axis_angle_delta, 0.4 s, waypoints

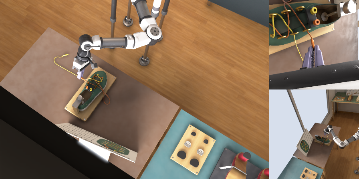R 830 33 124, 47 5 -88, 88 -9 47, 5. Base. Camera 1321 504 1699, -34 -10 -93, -48 87 8

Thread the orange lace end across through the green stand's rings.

position: 0.0 -8.1 6.9; rotation: 0.23 -0.65 -0.72 12.9; gripper: 0.0
base: 0.0 0.0 0.0
